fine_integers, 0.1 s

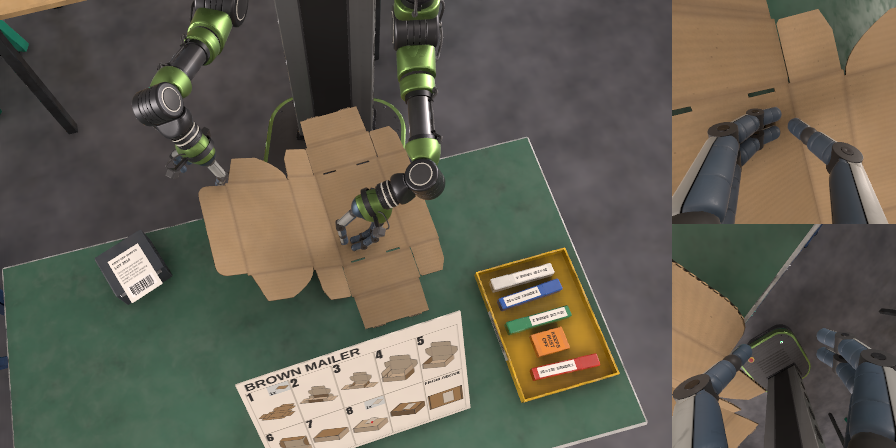R 400 -234 910, 2 -11 -99, -42 -90 9, 72, tips 0 -45 146, 12 44 147, -12 44 147. L 508 109 826, 41 -40 -82, 0 -90 44, 7, tips 0 13 145, 12 -12 147, -12 -11 146. Base. Camera 1007 178 2210, -36 -7 -93, -9 100 -4
39976,-23367,91007,29648,-6505,684,7154,0,-4464,14563,1152,4382,14679,-1151,4417,14661,50784,10945,82650,26373,1274,5670,707,0,1294,14531,1152,-1159,14672,-1151,-1086,14644,0,0,0

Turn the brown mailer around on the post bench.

46690,-24490,90739,30270,-5751,1759,7348,0,-4662,14562,1151,4479,14678,-1152,4474,14659,50676,10942,82275,26390,1272,5628,1352,0,1311,14526,1151,-1151,14645,-1151,-2395,15045,-1,-4,2
